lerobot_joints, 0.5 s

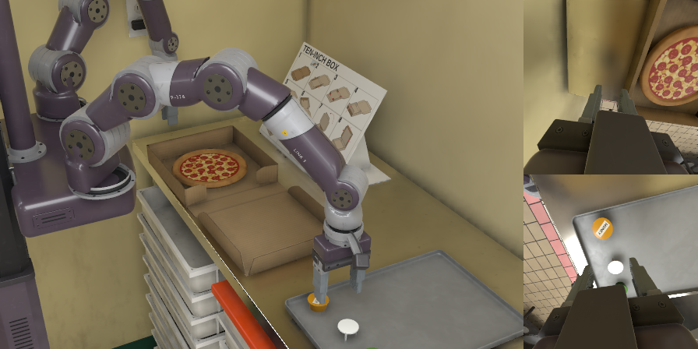R joints 45 47 18 71 1 45 -135, 407 -530 982, 0 2 -100, 100 -1 0, 66. L joints 24 37 0 125 2 17 -23, 364 324 991, 0 -1 -100, 6 -100 1, 33. Torso joints 810. Base. Camera -143 -1357 1788, 37 79 -49, 90 -43 0
{"right_j1.pos": 44.9, "right_j2.pos": 47.2, "right_j3.pos": 18.1, "right_j4.pos": 70.7, "right_j5.pos": 1.2, "right_j6.pos": 45.0, "right_j7.pos": -135.0, "right_grip.pos": 70, "left_j1.pos": 24.4, "left_j2.pos": 37.5, "left_j3.pos": 0.2, "left_j4.pos": 125.4, "left_j5.pos": 1.5, "left_j6.pos": 17.1, "left_j7.pos": -22.6, "left_grip.pos": 35, "t1.pos": 810.2, "forward.pos": 0.0, "left.pos": 0.0, "turn_left.pos": 0.0}

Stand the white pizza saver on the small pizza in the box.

{"right_j1.pos": 47.6, "right_j2.pos": 53.7, "right_j3.pos": 16.6, "right_j4.pos": 64.5, "right_j5.pos": 0.1, "right_j6.pos": 45.3, "right_j7.pos": -140.4, "right_grip.pos": 70, "left_j1.pos": 24.3, "left_j2.pos": 37.4, "left_j3.pos": 0.2, "left_j4.pos": 125.4, "left_j5.pos": 1.3, "left_j6.pos": 17.1, "left_j7.pos": -22.3, "left_grip.pos": 35, "t1.pos": 810.2, "forward.pos": 0.0, "left.pos": 0.2, "turn_left.pos": 0.0}
